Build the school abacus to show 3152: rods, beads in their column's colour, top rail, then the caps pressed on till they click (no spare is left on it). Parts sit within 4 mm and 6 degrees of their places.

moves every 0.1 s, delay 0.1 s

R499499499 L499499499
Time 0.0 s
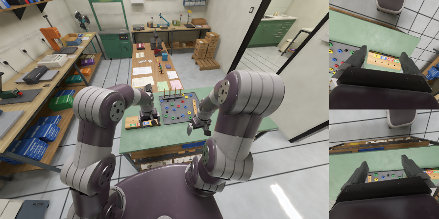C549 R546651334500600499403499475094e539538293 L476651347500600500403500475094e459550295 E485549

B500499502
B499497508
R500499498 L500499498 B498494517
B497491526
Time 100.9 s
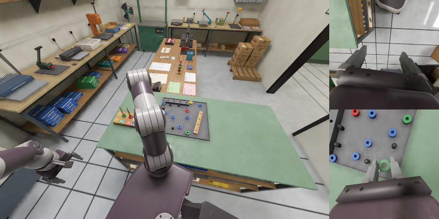C550 R494676371552584513527498404034e472563338 L385650281500600501468501405094e419549239 E435550

R458463510499485504500
R458464510499484503500
R456466510499483502500
R454469511499482502500
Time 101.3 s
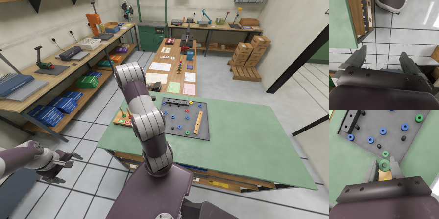C550 R476661376544587523548498412034e469553328 L385650281500600501468501405094e419549239 E435550

R452473512500481502500
R452478512501481502500
R451484512501481501500
R451490512501481501500
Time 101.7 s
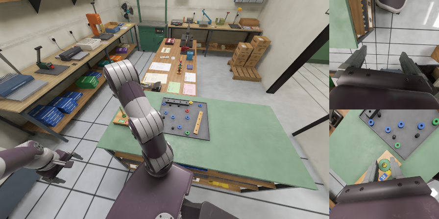C550 R457650381535588533570499428034e465549322 L385650281500600501468501405094e419549239 E435550

R450496512502481500500
R450501511503481500500
R450504511504480499500
R451506511504480499500
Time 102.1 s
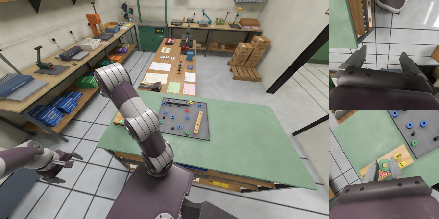C550 R436648387525587542586500449034e457552323 L385650281500600501468501405094e419549239 E435550

R451507511505481499500
R455509510505483499500
R467513506504488499500
R481516503503493499500
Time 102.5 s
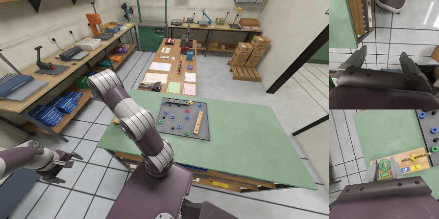C550 R416651391515584553596500473034e448559324 L385650281500600501468501405094e419549239 E435550

R492511501501496500500
hold
hold
hold
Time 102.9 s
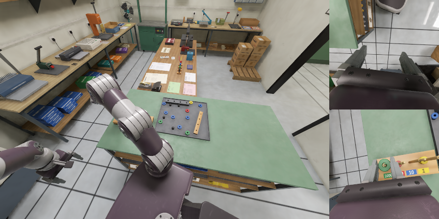C550 R411656393511583555598500480034e445563326 L385650281500600501468501405094e419549238 E435550

R500502498501500500500
R500506498
R500511498
R501514498
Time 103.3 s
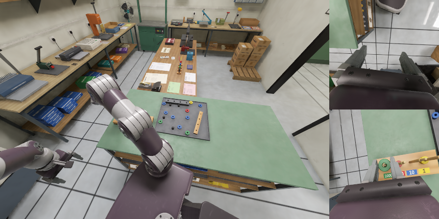C550 R411657393511582556598500480034e445564326 L385650281500600501468501405094e419549239 E435550

R500519499
R499523499
R500530499
R501534498
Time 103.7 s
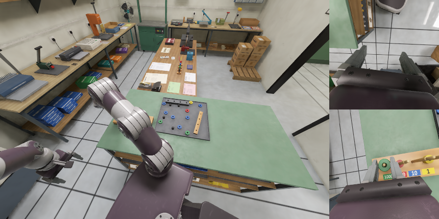C550 R411666393512582555598500480034e442569328 L385650281500600501468501405094e419549239 E435550

R500536499
R500536498
R501530498
R501521498
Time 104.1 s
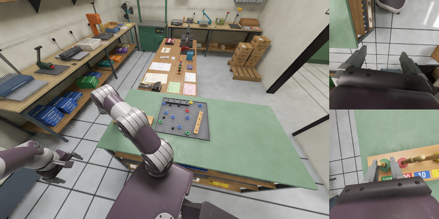C550 R411681392512582555598499480034e438579331 L385650281500600501468501405094e419549239 E435550

R501510499
hold
hold
hold
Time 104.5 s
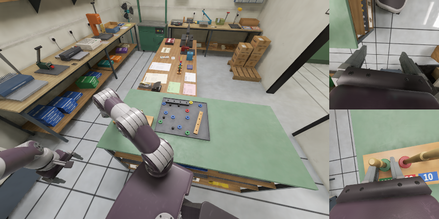C550 R411687392511582556598500480034e437584332 L385650281500600501468501405094e419549239 E435550

hold
R500498499500500500510
R500498498500500500509
hold
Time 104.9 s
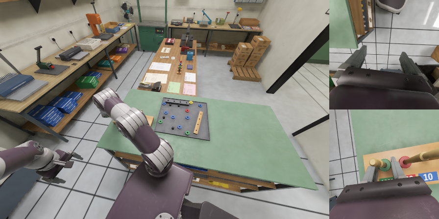C550 R411687392511582555598500480044e437584332 L385650281500600501468501405094e419549239 E435550

hold
R501498498
R500492494
R499484488
R501474480500501500500
